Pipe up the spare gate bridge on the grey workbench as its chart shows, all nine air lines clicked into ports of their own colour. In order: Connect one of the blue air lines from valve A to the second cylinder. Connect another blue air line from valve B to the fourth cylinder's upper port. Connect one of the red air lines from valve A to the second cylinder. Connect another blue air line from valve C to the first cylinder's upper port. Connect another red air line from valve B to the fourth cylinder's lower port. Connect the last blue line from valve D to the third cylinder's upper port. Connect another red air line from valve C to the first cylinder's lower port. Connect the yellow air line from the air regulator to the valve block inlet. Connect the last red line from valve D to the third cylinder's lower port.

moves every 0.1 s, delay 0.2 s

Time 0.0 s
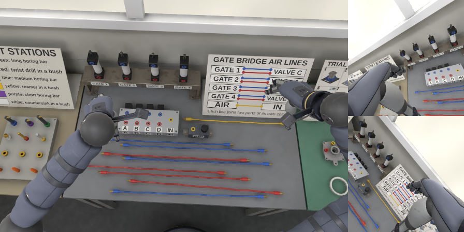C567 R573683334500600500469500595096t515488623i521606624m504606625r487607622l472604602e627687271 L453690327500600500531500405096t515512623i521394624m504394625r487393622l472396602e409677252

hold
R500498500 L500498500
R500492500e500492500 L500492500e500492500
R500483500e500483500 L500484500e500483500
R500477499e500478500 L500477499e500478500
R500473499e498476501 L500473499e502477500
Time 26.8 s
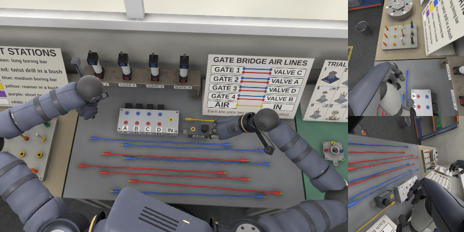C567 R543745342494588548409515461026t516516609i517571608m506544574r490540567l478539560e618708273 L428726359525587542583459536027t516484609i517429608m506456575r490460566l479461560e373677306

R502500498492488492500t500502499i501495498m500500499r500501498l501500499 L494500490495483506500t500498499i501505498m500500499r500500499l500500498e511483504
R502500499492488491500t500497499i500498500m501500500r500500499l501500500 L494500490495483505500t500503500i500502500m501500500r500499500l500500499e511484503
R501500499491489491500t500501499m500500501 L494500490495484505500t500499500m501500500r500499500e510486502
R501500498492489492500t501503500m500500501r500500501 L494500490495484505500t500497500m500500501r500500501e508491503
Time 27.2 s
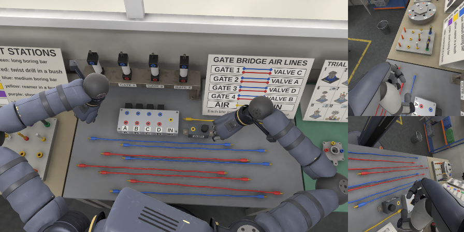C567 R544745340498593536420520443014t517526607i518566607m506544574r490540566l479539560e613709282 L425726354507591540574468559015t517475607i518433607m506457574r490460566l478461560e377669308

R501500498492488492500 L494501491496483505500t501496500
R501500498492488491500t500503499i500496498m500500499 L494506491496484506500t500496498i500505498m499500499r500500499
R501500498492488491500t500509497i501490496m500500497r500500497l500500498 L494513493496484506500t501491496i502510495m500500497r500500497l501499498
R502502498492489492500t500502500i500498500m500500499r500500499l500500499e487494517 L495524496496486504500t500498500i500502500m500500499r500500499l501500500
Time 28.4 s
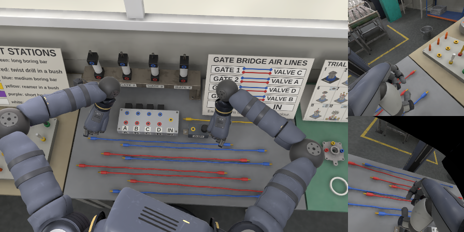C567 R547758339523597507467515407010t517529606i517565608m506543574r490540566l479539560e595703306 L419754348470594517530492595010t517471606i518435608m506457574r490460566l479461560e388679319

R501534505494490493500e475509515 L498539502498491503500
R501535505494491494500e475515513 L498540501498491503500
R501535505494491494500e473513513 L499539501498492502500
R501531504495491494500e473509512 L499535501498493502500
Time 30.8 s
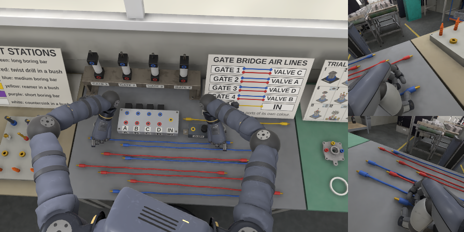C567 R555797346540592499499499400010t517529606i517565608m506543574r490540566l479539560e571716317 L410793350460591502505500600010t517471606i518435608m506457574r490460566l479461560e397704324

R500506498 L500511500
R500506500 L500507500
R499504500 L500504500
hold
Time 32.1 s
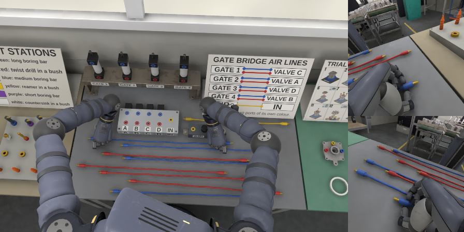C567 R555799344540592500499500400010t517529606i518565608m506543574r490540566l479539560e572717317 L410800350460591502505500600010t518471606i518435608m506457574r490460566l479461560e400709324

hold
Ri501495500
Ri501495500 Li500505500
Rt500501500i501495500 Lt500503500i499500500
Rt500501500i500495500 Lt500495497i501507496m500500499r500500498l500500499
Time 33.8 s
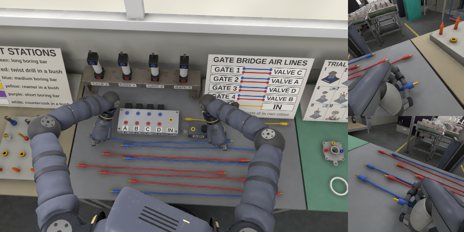C567 R554793344540592500500500400001t518535606i518558608m507544566r491540559l479540554e574713317 L410793350460591502505500600001t518466606i518443607m506457565r490459558l479460552e397704324

hold
Rm500501499r500501499l500501499 Lm500499499r500498499l500499500
R497492500502502501500 L501493500501502499500
R493478501505505505500 L503482503502506498500
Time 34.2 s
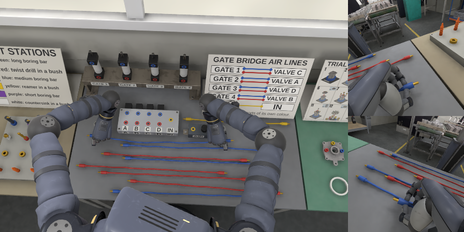C567 R554792344540592500499500400001t518535606i519558608m507544564r490541557l479541552e574712317 L411793350460591502505500600002t518466606i518443607m506456563r490458556l478459551e397704324

R490465501508508508500t501510495i501489494r500502499 L504472506504509496500
R489458500509510509500t501511494i501488493e527473490 L505466506505511495500e488471496
R488455500510511510500t501513493i502486492 L506463506505512494500t501491495i502509496
R487455501510511511500t501515491i503485490 L506463507505512494500t501492496i502508496
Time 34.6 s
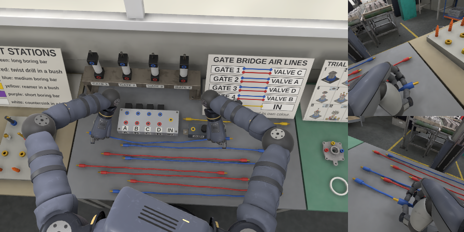C567 R551784345534594504492507401001t518535606i519558608m507545563r490542556l478541551e580707315 L412786351463593508513496599002t518466606i518443607m506455562r490457556l478458551e395698323

R486458502510511510500t502517490i504483489 L505463508505512494500
R485462502510511510500t502519488i504482487 L505463508504512495500
R479471502510512511500t503520488i504481487e514487490 L506463507504512495500i500508496
R472484503510511511500t502518489i504482488 L506463507505513494500
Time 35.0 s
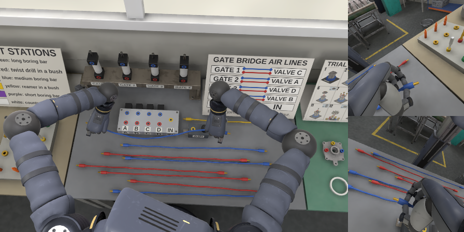C567 R545765346521597514474519405001t518535606i519558608m507545563r490543556l478542551e591697310 L415770355474594522530486594002t518466606i520443607m506455562r490457556l478458551e389686320

R465496503510511510500t502516491i504484490 L505463508505513494500
R460505503510511510500t502518489i504482488 L505464508505512494500
R457509504511511510500t502520487i504481486 L506464508505512494500e491481489
R457510504511511511500 L505464508505512495500
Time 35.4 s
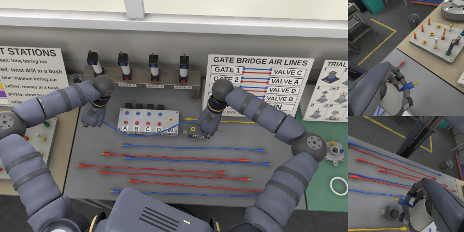C567 R533757347509596526455528415001t518535606i518558608m507545563r490543556l478542551e595695307 L418753359488594532546477585002t518466606i518443607m506455562r490457556l478458551e384678315

R457511504511511511500 L506464508505512495500
R457512503511511511500 L506466508505512494500
R457511504511510511500e489509507 L507470510505513494500
R457511504511510510500 L508477511505513494500
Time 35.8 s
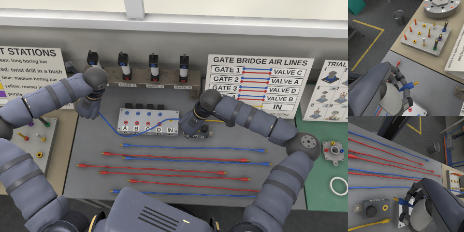C567 R514761350501592540437532429001t518535606i519558608m507545563r490543556l478542551e592699309 L421738363502591540559466573002t518466606i518443607m506455562r490457556l478458551e380670311

R457510504511511510500 L510484514505512494500
R457511503511511511500 L511490516505512494500
R457512504511511511500 L513494517506512494500
R457512503511511511500 L513497517506512495500
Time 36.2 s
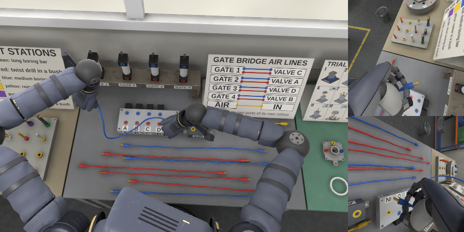C567 R495765352496584554422531446001t518535606i519558608m507545563r490543556l478542551e586704312 L425727368519587545568455558002t518466606i518443607m506455562r490457556l478458551e378668308

R456511503511511510500 L512498517505513495500
R456511503512510510500 L512498517505513494500
R457511504512511510500 L512497518505512494500
R457511503512511510500 L512497518505512494500e501503502
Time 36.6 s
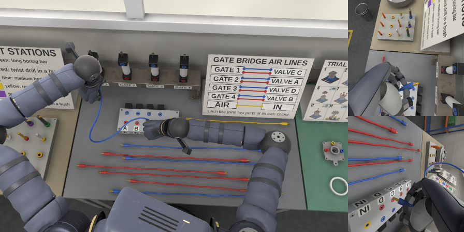C567 R476769354494574567410524465001t518535606i519558608m507545563r490543556l478542551e576714315 L431725376535581547573445541002t518466606i518443607m506455562r490457556l478458551e378669308

R457511504512511511500 L514502518505513494500e502504503
R458511505512511511500 L515509519506512494500t501491496i502510496e503507505
R463511512511511510500 L515519519505511495500t501490495i502511495
R471509525511511509500 L514528517504509496500t501487494i502513493
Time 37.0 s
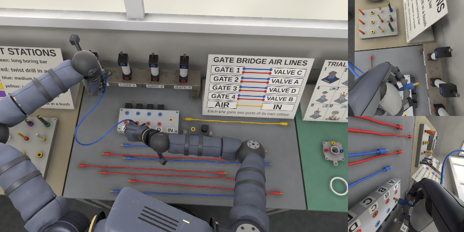C567 R457773356495561579402514483001t518535606i519558608m507545563r490543556l478542551e561734313 L437724384551574544574436522002t518466606i518443607m506455562r490457556l478458551e379671310

R482507536510510508500 L514532515503507496500t502485492i503515491
R494505543509508507500 L512532515503505497500t502483491i501516490
R501506541507506505500 L510525516502504498500t504480488i499517488
R503509533505505504500 L507515517t504479487i502519487
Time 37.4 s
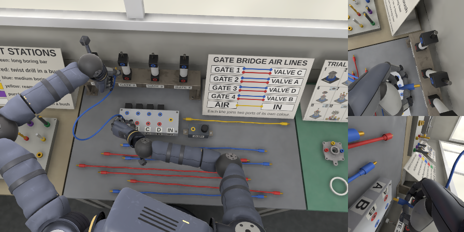C567 R444776366501548588400501500001t518535606i519558608m507545563r490543556l478542551e545747306 L444735391562568540572431508002t516466607i523444608m506455562r490457556l478458551e381677314

R502508520 L504507513501501499500
R501505508 L501503506t504483490i503516490l500500499
R501501502501500500500t502519489i503481488 Lt503487493i502512493m500500499
Rt502514492i503485491m500501499l500501499 Lt503490495i502510495
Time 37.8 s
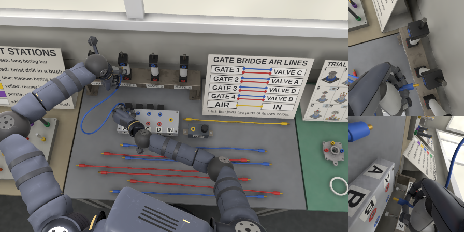C567 R445779380504542591400494507001t518535606i519558608m507545563r490543556l478541551e539750304 L447742398565566539570429503001t516465606i519444608m506455562r490457556l478458551e385682318

Rt501510495i501489494r499501499
Ri502489494 Lm500500501
hold
Rl500500501
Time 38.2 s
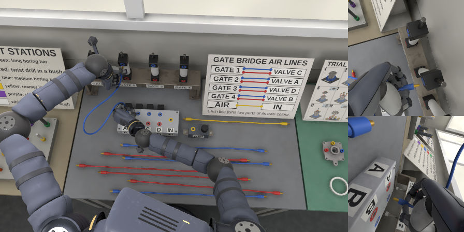C567 R445779380504541591400494507001t517535606i518558609m506545562r490543555l478542550e539750303 L447743398565565539570429503002t516466607i521444608m506455561r490457555l478458550e386682318

hold
R500501499 L499499501498498499500
R501504498501501500500 L498500504494494497500
R501506498 L499500506494494496500
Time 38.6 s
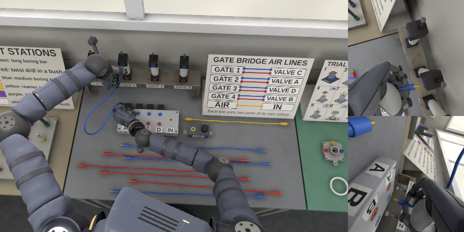C567 R445779381504541591400494507001t517535607i518557609m506546562r489544555l478543550e539750303 L447743398565565539570429503002t516466607i522444608m506455562r490457555l478458550e386682318

R500506499 L500500505497497498500
R500504500 L500500504
R500504500 L500500504
R500504500 L501500504
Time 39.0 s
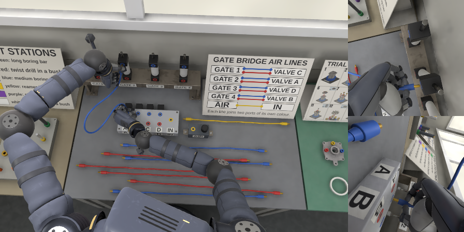C567 R445781380505541591400494508002t517535607i518558609m506546562r489544555l477543551e539751302 L447743400565565539567427512002t516466607i522444608m506455562r490457555l478458550e388683319

R500504500 L501500504
hold
Rt502511494i503488493m500499501r500499501l501499500 L500499503t503487493i499512493l501500501
R500502500t502513493i503486492 Lt503485492i499514492
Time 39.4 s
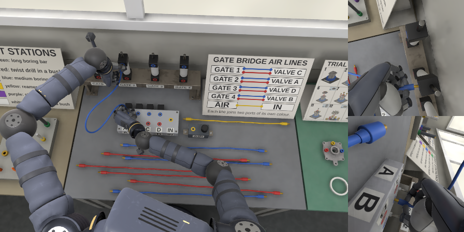C567 R445783380505540591400494508001t517535606i518558609m506546562r489544555l477543551e538752301 L447743402565565539567427512002t516466607i522444608m506455562r490457555l478458550e389684320

Rt502515491i501484490 Lt504483490i500515490
Rt502517490i499482488 Lt504481489i501517489
Rt504519488i503481486 Lt505479487i502519487
Rt504521487i503479485 Lt505480488i503518488
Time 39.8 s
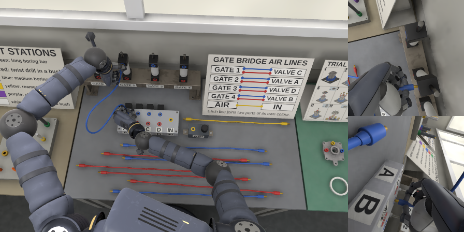C567 R445783380505541591400494508001t516535606i520558609m507545563r489543556l478542551e538752301 L447743402565565539567426512002t515466607i521444608m506455562r490456556l478458551e389684320

Lt505483490i503515490
Rt504519489i504481487r500501499 Lt505481489i504517489
Rt503515492i503485490m500501499l500501500 Lt505479487i504519487
Rt503511494i502488492 Lt505478486i504520486
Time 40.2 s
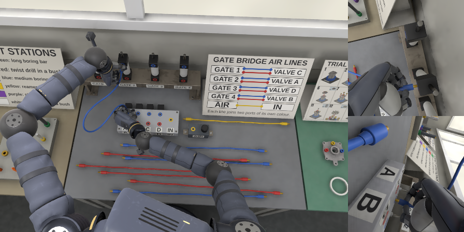C567 R445783380505541591400494508001t516535606i519557609m507545563r489543556l478542551e538752301 L447742402565565539567427512002t515466607i519444608m506455562r490456556l478458551e389684320

Rt503510495i502489493
hold
hold
hold
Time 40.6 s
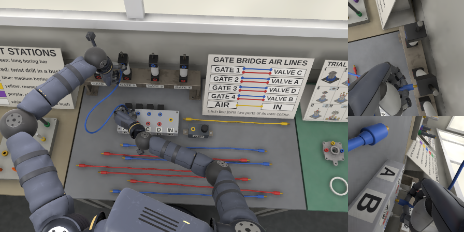C567 R445783380505541591400494508001t516535606i518557609m506546562r490544555l478542550e538752301 L447742402565565539567427512001t515466607i519444608m506455562r490456556l478458551e389683320

hold
R500504499499500500500 L501498504504503502500
R500508498 L501496508507506504500
R501511498499500500500t503512494i503488493m500499501l501499500 L501495510505505503500
R502510499t503514493i503486492 L502496510
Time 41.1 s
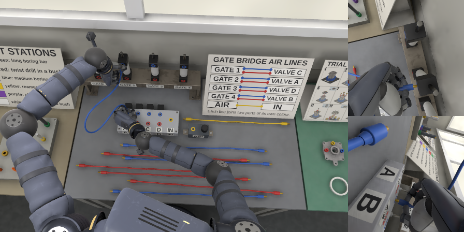C567 R445783380505541591400494508002t516535606i518557609m506546562r490544555l478542550e538752301 L447742403564566539568427510001t515465606i519444608m506455562r490456556l478458551e389683320

R503511499t503516491i501484489 L502495511
R505510501t505517490i499483488 L502495512
R505508503t506519488i503480485e502499501 L504496512
R505508505t506521487i504478484 L505497511
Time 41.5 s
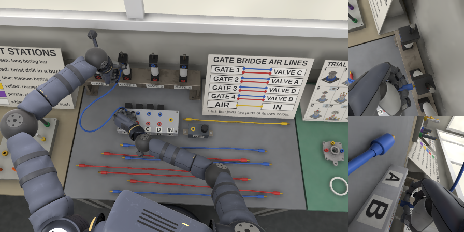C567 R444786378504541591400494507001t514535607i520558610m507545563r490544555l478542550e538754299 L446742404564566539570429504001t514465606i519443609m506455562r490456556l478458551e390683321

R504508506t505521486 L505498511
R503508506e500497504 L505499511
R503508505e500496505 L503499510
R503507504e501496504 L502498508
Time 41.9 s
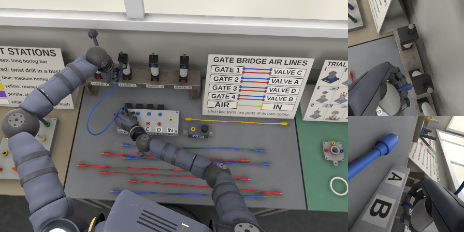C567 R445786378504541591400494507002t515535607i518559610m507545563r490544555l478542550e538753300 L447742405564566539570429505000t513464606i519442609m506455562r490456556l478458551e391683321

R503504503 L501498504
R502501503 L501499500
R501497504 L501500497
R501495504 L501500495
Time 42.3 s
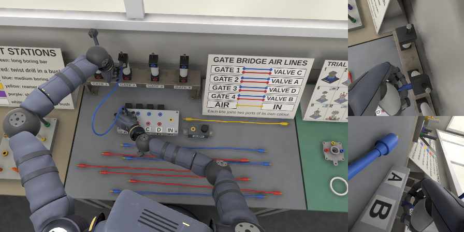C567 R445786379504541591400494507002t515535606i518559610m507545563r490544555l478542550e538751302 L447742406564566539570429504000t513464606i519442609m506455562r490456556l478458551e391684321

R501494504
L500500496
hold
hold
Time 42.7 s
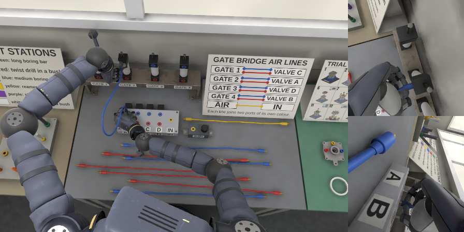C567 R445786379505542591400494508002t517535606i518559610m507545563r490544555l478542550e539751302 L447742405564565540570429504001t515465606i519443609m506455562r490456556l478458551e390683321

hold
R500499499500500500500 L500499499
hold
hold
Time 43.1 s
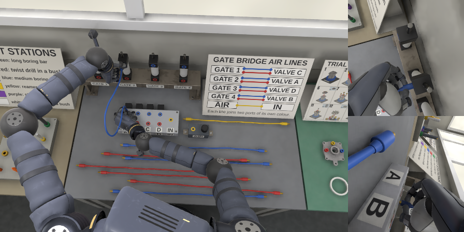C567 R445786379505542591400494508002t517535606i518558610m507545563r490544555l478542550e539751302 L447742405565565539570429503001t515465606i519443609m506455562r490456556l478458551e390683321

hold
L500499499
hold
hold
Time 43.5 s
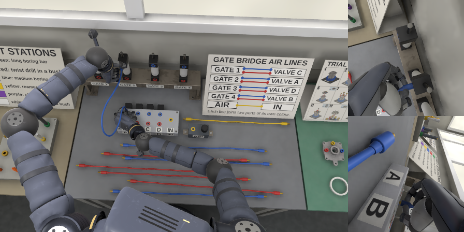C567 R445786379505542591400494508001t517535606i518559610m507545563r490544555l478542550e538751302 L447742405565566539570429504001t515465606i519443609m506455562r490456556l478458551e390683321

hold
Rt501515492i503483489 Lt504485491i503516490
Rt500505498i501495497 Lt501495498i501505498
Rt500499500i500501500 Lt500501500i500499500
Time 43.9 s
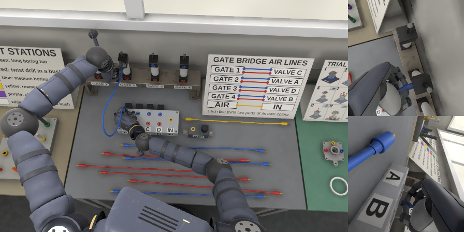C567 R445786379505542591400494508001t517535606i518558610m507545563r490544555l478542550e538751302 L447742405565566539570429504001t515465606i519443609m506455562r490456556l478458551e390683321

Rt500497500i499503500 L500500499t500502500i500498500
Rt500496501i499504500 Lt500503500i500497499
Rt500496501i499504500 Lt500504500i500497500
Rt500499500i499503499m500499504r500499502l500500502 Li500497500
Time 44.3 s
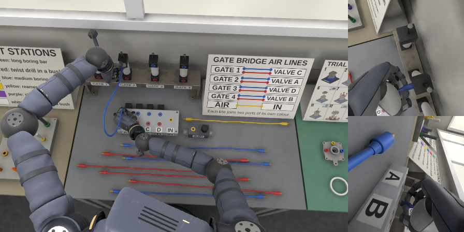C567 R445786379505542591400494508004t517533606i518560610m507545563r490544555l478542550e538751302 L447742405565565539570429504004t515467607i519441609m506455562r490456556l478458551e390683321

Rm500500506r500498506l500499503 Lt501500500i500497500m500501503r500502502l500501502
Ri500500498m500500506r500498504l501498506 Li499499499m500502507r500501504l500501503
Rm500500506r500498506l501499503 Lt502499500m500502507r500502507l501502506
Ri500499499m500499505r500499505l501498503 Lm500501507r500500504l500501504
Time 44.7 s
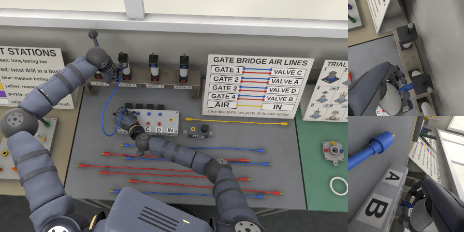C567 R445786379505542591400494508007t517531607i517564609m507544568r490542559l478541553e538751302 L447742405564566539570429504008t515469607i519437609m506456564r490458557l478459552e390683321

Rm500500502r500499505l501499503 Lm500500505r500500502l500500503
Rm500500502r500500502 Lm500500502r500500502l500500502
R501498501r500500501 Lm500499502
R501490505r500500501l500500501 Lr500500502
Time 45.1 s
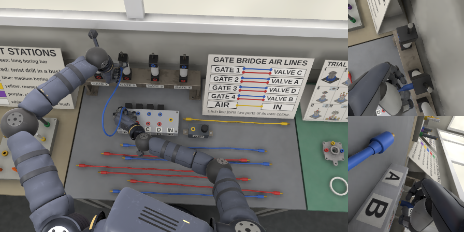C567 R445786379505542591400494508007t517531607i518563608m507544572r490540565l479539558e538751302 L447742405564566539570429504007t517469607i518437608m506457573r490458562l478460557e390683321

R501483508501500501500l500500501 Lr500500502l501500501
R501487506l500500502
R501495502500500500500 Lr500501501
Rl500501501 Lr500501501l500501501
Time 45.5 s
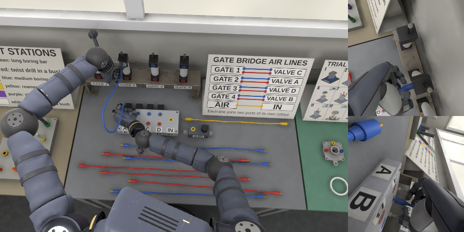C567 R445781381504542591401493508007t517532607i518563608m507543574r490540566l479539559e539749304 L447742405564565539570429504007t517469607i518437608m506456574r490459565l478460559e390683321

hold
hold
hold
hold
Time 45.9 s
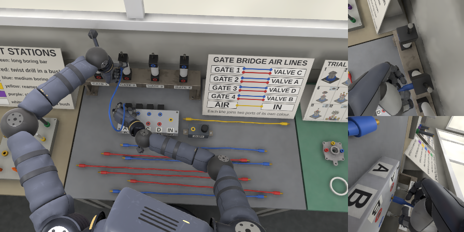C567 R445781381504542591400494508007t517532606i518563608m507543574r490540566l479539560e539748305 L447742405564565539570429504007t517469607i518437608m506456574r490460566l478461560e390683321

R500500500
hold
Rt500505500i500495500
hold
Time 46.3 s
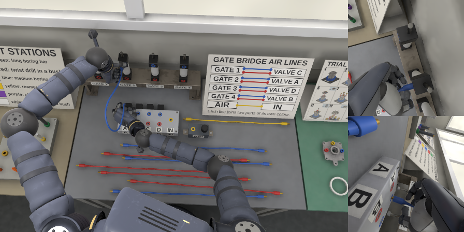C567 R445781381504542591400494508007t517532606i518563608m507543574r490540566l479539560e539748305 L447742405564565539570429504007t517469607i518437608m506456574r490460566l478461560e390683321

Ri501495500
Ri501495500
Ri501495500
Rt500496500i500495500
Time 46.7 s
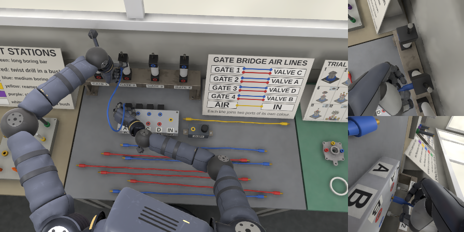C567 R445781381504542591400494508000t517536607i518558608m507543574r490540566l479540560e539748305 L447742405564566539570429504007t517469607i518437608m506456574r490460566l478461560e390683321

Rt501502498i501496498r500500499l500500499
Rt502509495i502492494m500500497r500500497l500500497
Ri502492494
Rt501509496i501492495m500500497r500500497l501500497
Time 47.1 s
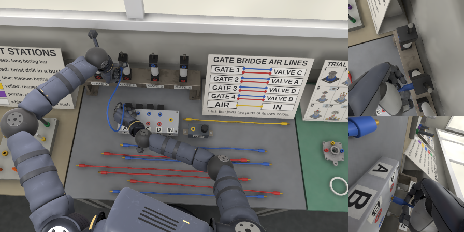C567 R445781381504542591400494508000t517535606i519554608m507544574r490540566l479540559e539748305 L447742405565565539570429504007t517469607i518437608m506456574r490460566l478461560e390683321

Rt501509496i500491495m500500497r500500497
Rm500500497r500500497l501500498
Rt501510495i501490494m500500497r500500497l500500498
Rt501511495m500500497r500500497l500500498
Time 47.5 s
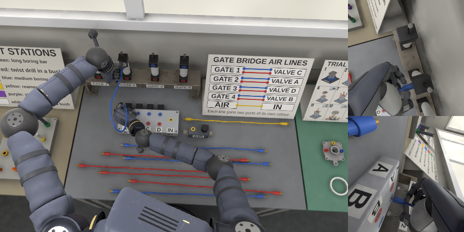C567 R445781381504542591401493508000t518536606i519554607m507544569r490540562l479540556e539748305 L447742405564565539570429504007t517469607i518437608m506456574r490460566l478461560e390683321

Ri501489494m500500497l500500498
Rt501512494i500489493m500500497r500501497l500501498
Rt501514492i500487491m500500497l500501498
Rt501516491i501485490m500501498
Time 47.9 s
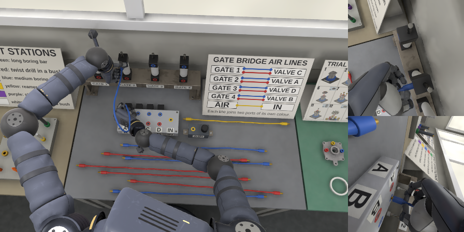C567 R445781381504542591401493508000t518537606i522554608m507544566r490540559l479540553e539748305 L447742405564565539570429503007t517469607i518437608m506456574r490460566l478461560e390683321

Rt502516491r500501499l500501499
R501503500
R502507499i503484490r499502499
R502511500t502517490i503483489
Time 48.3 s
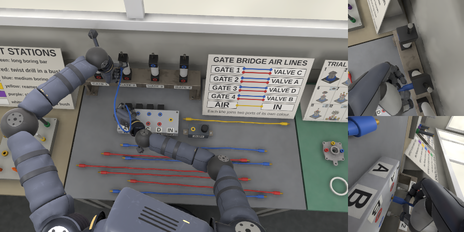C567 R445781381504542591401493508000t518537605i519554607m507545563r490541557l479541551e539748305 L447742405564565539570429504007t517469607i518437608m506456574r490460566l478461560e390683321

R503513503t503519488i504481487
R504513503
R505512501
R505510499
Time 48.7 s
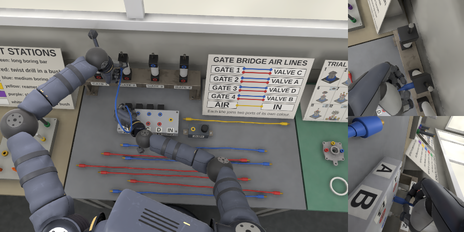C567 R445782381504541591401493507000t517538605i519554607m507545563r490542556l478542551e539749304 L447741404564565540570429503007t517469607i518437608m506456574r490460566l478461560e390683321

R505510498
R504510497i504481488
R502510497
R501510499i504481487
